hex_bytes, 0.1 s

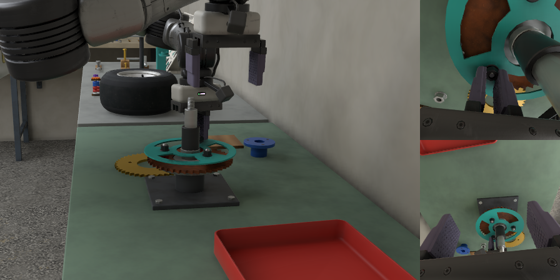R 28 146 907, 0 100 0, -96 0 -30, 94. L -20 306 1159, 3 100 -6, -91 0 -42, 14. Base. Camera 418, 1 27 96, 100 -3 0

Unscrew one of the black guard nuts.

8008008008008008000007FF80B7FF80F7FF746B0F800800800
